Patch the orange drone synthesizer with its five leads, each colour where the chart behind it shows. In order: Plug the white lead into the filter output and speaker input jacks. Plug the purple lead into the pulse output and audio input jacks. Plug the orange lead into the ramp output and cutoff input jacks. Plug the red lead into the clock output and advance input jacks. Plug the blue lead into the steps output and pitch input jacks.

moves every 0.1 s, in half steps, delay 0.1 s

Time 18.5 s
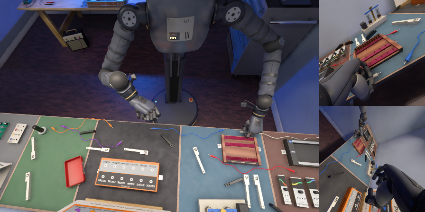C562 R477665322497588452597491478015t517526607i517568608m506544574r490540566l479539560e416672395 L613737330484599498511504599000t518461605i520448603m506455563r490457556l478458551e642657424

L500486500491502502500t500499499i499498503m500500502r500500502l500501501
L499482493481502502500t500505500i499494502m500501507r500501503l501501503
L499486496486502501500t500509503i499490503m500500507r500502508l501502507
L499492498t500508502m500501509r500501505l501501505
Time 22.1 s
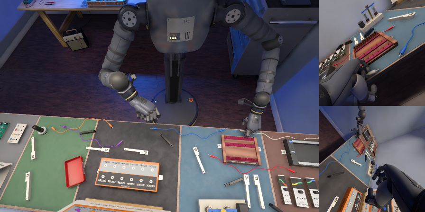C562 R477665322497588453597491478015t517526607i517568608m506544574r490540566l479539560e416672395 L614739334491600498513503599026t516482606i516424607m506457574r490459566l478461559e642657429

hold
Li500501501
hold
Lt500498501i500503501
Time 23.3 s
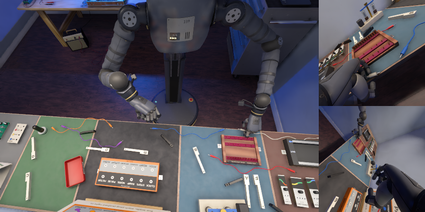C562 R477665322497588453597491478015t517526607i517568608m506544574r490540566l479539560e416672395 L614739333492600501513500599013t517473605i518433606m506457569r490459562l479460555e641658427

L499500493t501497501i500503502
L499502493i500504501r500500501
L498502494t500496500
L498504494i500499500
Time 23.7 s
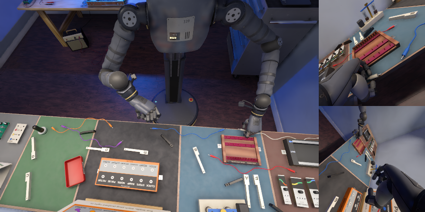C562 R477665322497588452597491478015t517526607i517568608m506544574r490540566l479539560e416672395 L614738332492600500513501599008t518471606i518438608m506457574r490460566l479461559e641658426

L499506496t500499499i500502499r500500499
L500508497500500500500t501497498i501503499m500500497r500500497l500500498
Lt501494497i501505498l501500497
Lt500499501i499497502m500500501r500500501l500500501
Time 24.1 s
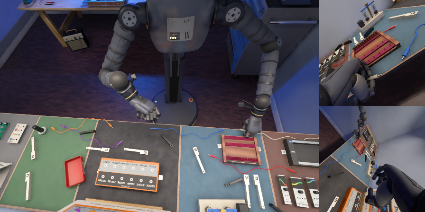C562 R477665322497588452597491478015t517526607i517568608m506544574r490540566l479539560e416672395 L614739331491600499513502599003t518467605i519442606m506457572r490460564l479461558e640659426

Li499498502l500500502
Lt500499500i500500501m500500501r500500501l500500501
Lt500495498i500503499m500500497r500500497l501500498
Lt501494497i501504499
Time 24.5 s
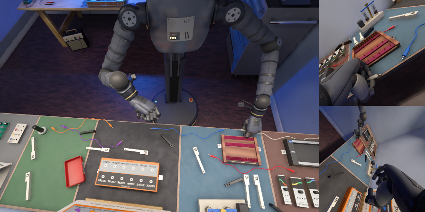C562 R477665322497588452597491478015t517526607i517568608m506544574r490540566l479539560e416672395 L613739331491600499513502599001t518466606i519443606m506457573r490460565l479461559e640659426

Lt501494497i501505498m500500497r500500497l501500497
Lm500500497r500500497
Lt500493498m500500497l501500497
Lm500500497r500500497
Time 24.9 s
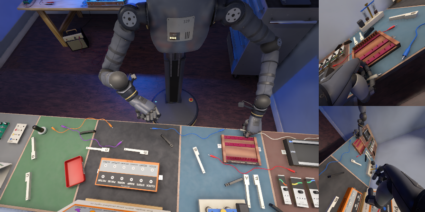C562 R477665322497588452597491478015t517526607i517568608m506544574r490540566l479539560e416672395 L614739331491600500513501599000t518466606i519444606m507457569r490460561l479461556e640659426

Lm500500497l500500498
Lt501492496i501506498m500500497r500499497l500499498
L502496499500502500500t501488493i502510495m500499498
L504488499498502501500t501487493i502511495m500499498l500499499
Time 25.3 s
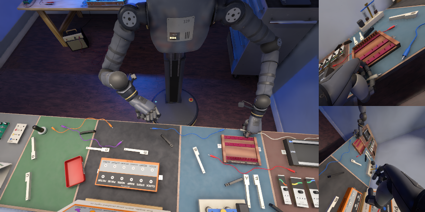C562 R477665322497588452597491478015t517526607i517568608m506544574r490540566l479539560e416672395 L614739331491600500513501599000t518465606i519444606m507457565r490460558l479461553e640659425

L507476497497502503500t501486493i501512494r499499499l500499499
L510466500495502504500m500499498r499499499
L514454499492504506500
L520448499491506508500i501512492r500499499l500499499
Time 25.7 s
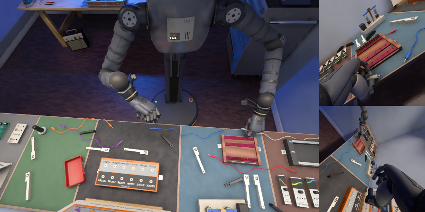C562 R477665322497588453597491478015t517526607i517568608m506544574r490540566l479539560e416672395 L615733331489599497515505599000t517464606i520445607m507455563r490459557l479459552e643656426

L525442495488508510500
L530438496485510510500
L535430495483512511500e519458520
L537422495480512514500e511478532
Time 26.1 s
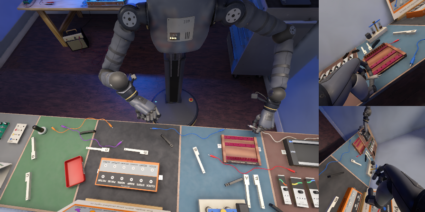C562 R477665322497588453597491478015t517526607i517568608m506544574r490540566l479539560e416672395 L621720329482598488521515597000t517464606i520445607m507455562r490458556l478458551e648644428

L540416496477512516500e500500538
L543414493474514516500t503487494r500499499e492518538
L548414492471516516500e486534530
L551414492469516515500e483540517
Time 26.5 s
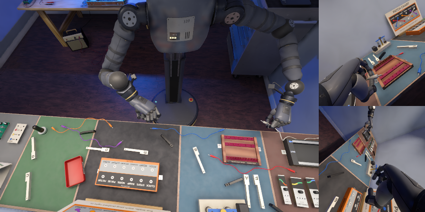C562 R477665322497588452597491478015t517526607i517568608m506544574r490540566l479539560e416672395 L629702328470592474527534590000t517464606i520445607m507455562r490457556l478458551e649643435

L551416492469516515500e483538501
L548418492470516514500e484532487
L545418492469516512500e488524476
L545418492468514511500e492514468
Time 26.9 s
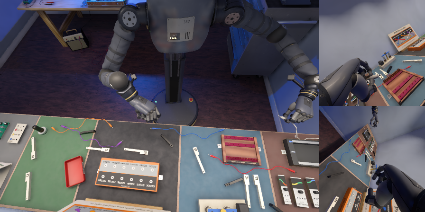C562 R477665322497588453597491478015t517526607i517568608m506544574r490540566l479539560e416672395 L640683325457580458532557576000t517464606i520445607m507455562r490457556l478458551e646650437

L542416492466514509500e495508463
L541414493466514509500
L536412494468514508500e493508447
L532408495468514505500
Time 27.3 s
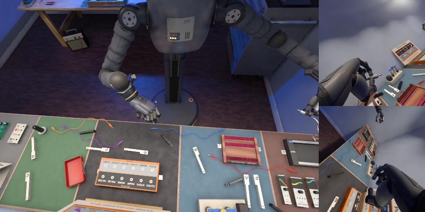C562 R477665322497588452597491478015t517526607i517568608m506544574r490540566l479539560e416672395 L649664323447564445534576555000t517464606i520445607m507455562r490457556l478458551e645653429

L525406495468514502500
L519404495467512501500
L509404498468512498500
L499406498471512496500t504488494i502513491e496484454
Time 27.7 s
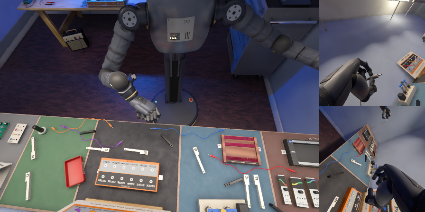C562 R477665322497588452597491478015t517526607i517568608m506544574r490540566l479539560e416672395 L653643322440549437537587531000t518464606i520445607m507455562r490457556l478458551e644651417

L487410500472512494500
L477412500472512491500
L466416502476514489500
L454420504476514486500
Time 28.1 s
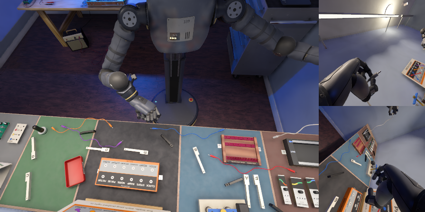C562 R477665322497588452597491478015t517526607i517568608m506544574r490540566l479539560e416672395 L650623322436539433544589509000t521464606i519445607m507455562r490457556l478458551e643647409

L441428504479512484500e501490489
L431434504481512482500e501492494
L421440507484514480500t499487494
L414448508487514477500
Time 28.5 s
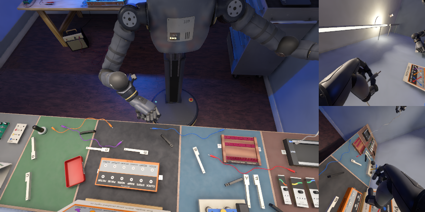C562 R477665322497588453597491478015t517526607i517568608m506544574r490540566l479539560e416672395 L637608323434537434556583491000t521465606i519445606m507455562r490457556l478458551e644644406

L407454506488514476500
L400460507491516476500e498486481
L398466508494516474500e498482478
L397470509496516473500e496474467
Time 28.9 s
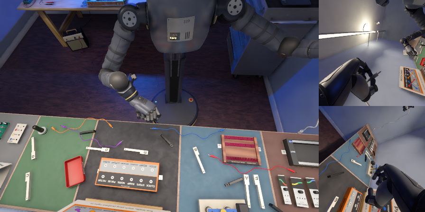C562 R477665322497588453597491478015t517526607i517568608m506544574r490540566l479539560e416672395 L616599324435544439568570478000t520465606i519445607m507455562r490457556l478458551e643642402

L395472508497518471500e491472461
L394474506500518472500e488464453
L393478505502520470500
L391480506504520471500
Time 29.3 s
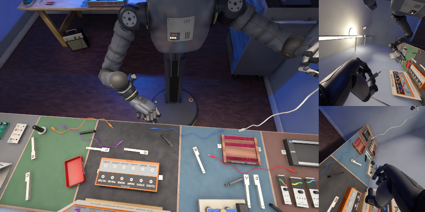C562 R477665322497588452597492478015t517526607i517568608m506544574r490540566l479539560e416672395 L593593326439558446578553468000t520465606i519445607m507455562r490457556l478458551e641636394

L393480507506520472500
L393480507506520472500e463448435
L391482506506520472500e454444434
L391486506509520472500e443446433
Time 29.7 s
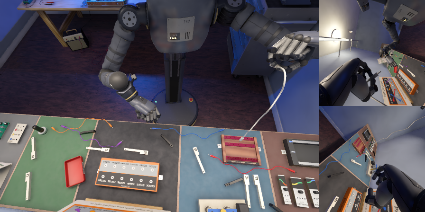C562 R477665322497588453597492478015t517526607i517568608m506544574r490540566l479539560e416672395 L570590328446573458583537457000t520465606i519445607m507455562r490457556l478458551e634626380

L396486505510520477500e434450435
L403488504510518477500e433452443
L411490505509516480500e434456450
L420492506509514482500e437460461
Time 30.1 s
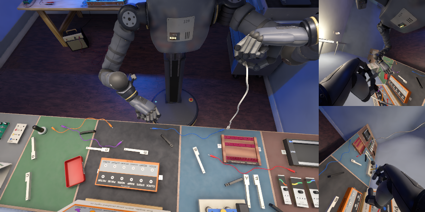C562 R477665322497588453597491478015t517526607i517568608m506544574r490540566l479539560e416672395 L549588330456585471582525448000t520465607i519445607m507455562r490457556l478458551e620614366

L433492506507512487500
L441494504506512488500
L450494502505510491500
L458496503504506492500
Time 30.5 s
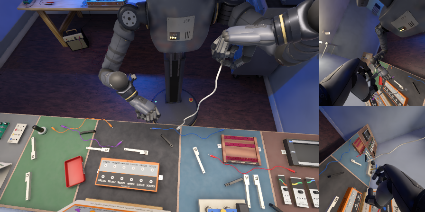C562 R477665322497588452597491478015t517526607i517568608m506544574r490540566l479539560e416672395 L534587331463591480579519441000t520465607i519445607m507455562r490457556l478458551e607607359

L468498502503504495500t499487494
L478498502502504496500
L488498502
L496498501
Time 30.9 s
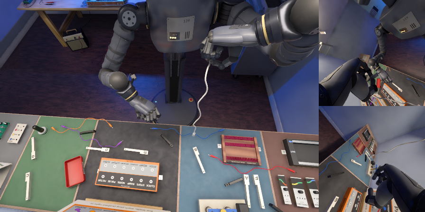C562 R477665322497588453597491478015t517526607i517568608m506544574r490540566l479539560e416672395 L528586331466592483577517439000t519465607i519445607m507455562r490457556l478458551e600603356

hold
hold
hold
R514504501494492499500
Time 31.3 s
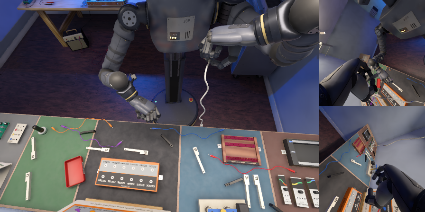C562 R477665322497588452597491478015t517526607i517568608m506544574r490540566l479539560e416672395 L528586331466592483577517439000t519465607i519445607m507455562r490457556l478458551e600603356

R530506502489484499500
R541508503485476497500
R545510502481472495500
R545512502479470496500
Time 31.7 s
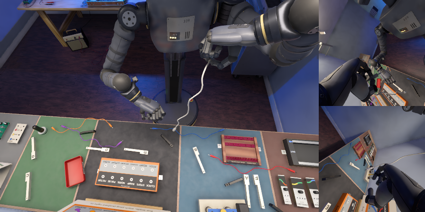C562 R484666322505583445599489492015t517526607i517568608m506544574r490540566l479539560e417673396 L528586331466592483577517439000t519465607i519445607m507455562r490457556l478458551e600603356

R541510503479470496500e511516507 L498500501
R538508503478468495500e511514507
R537508501479468494500
R537510501481470495500
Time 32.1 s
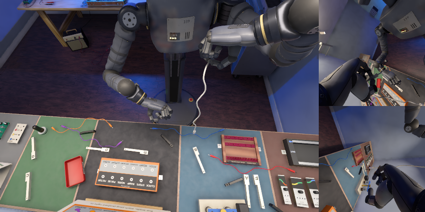C562 R493668322522573435597486518015t517526607i517568608m506544574r490540566l479539560e419676398 L528586331466592483577517439000t519465607i519445607m507455562r490457556l478458551e600603356

R537512501479470496500
R537510501479468496500
R537508501479468496500
R537510501479470496500
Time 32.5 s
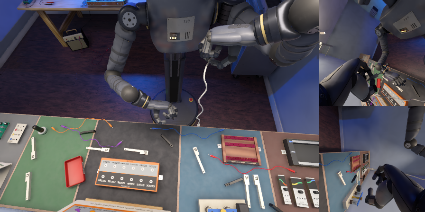C562 R502670322539562432590488541015t517526607i517568608m506544574r490540566l479539560e421677398 L528586331466592483577517439000t518465607i519445607m507455562r490457556l478458551e600603356

R537510498479470496500
R540510498479468496500
R542510497479470496500
R542512494482474497500
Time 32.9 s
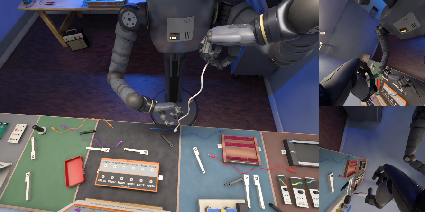C562 R511671322556550434578494562015t517526607i517568608m506544574r490540566l479539560e425678395 L528586331466592483577517439000t518465607i519445607m507455562r490457556l478458551e600603356

R538510493485478497500
R528510493490484498500
R521508494494492499500
R512504496497496500500
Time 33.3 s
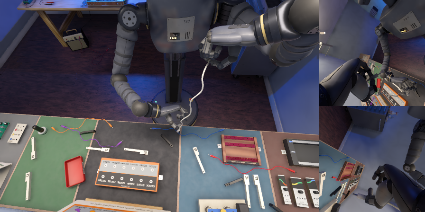C562 R519674320566543439568499573015t517526607i517568608m506544574r490540566l479539560e431679391 L528586331466592483577517439000t518465607i519445607m507455562r490457556l478458551e600603356

R506502498
R503502497
R502502499
hold
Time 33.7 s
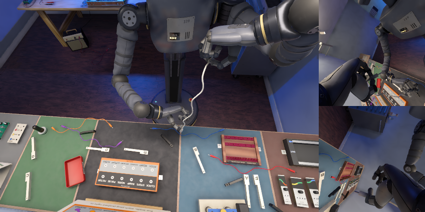C562 R520674320567542439567500574015t517526607i517568608m506544574r490540566l479539560e432679390 L528586331466592483577517439000t518465607i519445607m507455562r490457556l478458551e600603356

hold
hold
hold
hold
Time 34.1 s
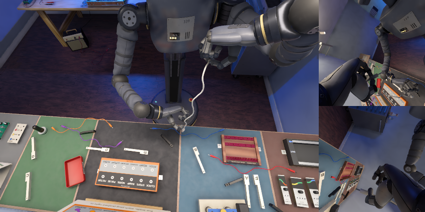C562 R520674320567542439567500574015t517526607i517568608m506544574r490540566l479539560e432679390 L528586331466592483577517439000t518465607i519445607m507455562r490457556l478458551e600603356

hold
hold
Lt499488494i503513491
hold
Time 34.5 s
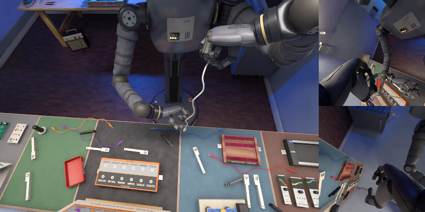C562 R520674320567542439567500574015t517526607i517568608m506544574r490540566l479539560e432679390 L528586331466592483577517439000t518465607i519445607m507455562r490457556l478458551e600603356

hold
hold
hold
hold
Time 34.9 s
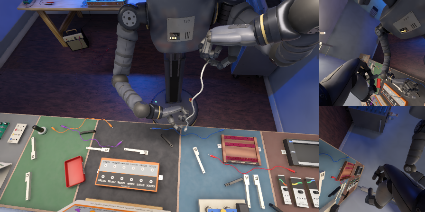C562 R520674320567542439567500574015t517526607i517568608m506544574r490540566l479539560e432679390 L528586331466592483577517439000t517464607i519445607m507455562r490457556l478458551e600603356

hold
hold
hold
hold
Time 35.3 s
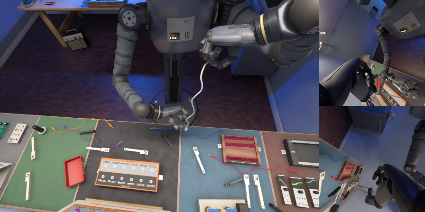C562 R520674320567542439567500574015t517526607i517568608m506544574r490540566l479539560e432679390 L528586331466592483577517439000t517464607i519445607m507455562r490457556l478458551e600603356

hold
hold
hold
hold
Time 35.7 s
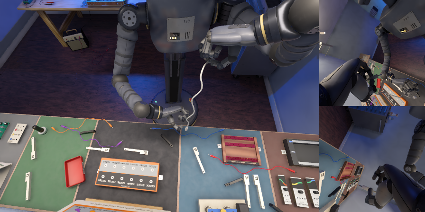C562 R520674320567542439567500574015t517526607i517568608m506544574r490540566l479539560e432679390 L528586331466592483577517439000t516464606i519445607m507455562r490457556l478458551e600603356

hold
Lt502488494i503513490
hold
hold
hold
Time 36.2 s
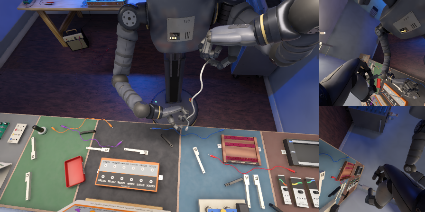C562 R520674320567542439567500574015t517526607i517568608m506544574r490540566l479539560e432679390 L528586331466592483577517439000t517464606i519445607m507455562r490457556l478458551e600603356

hold
hold
hold
hold
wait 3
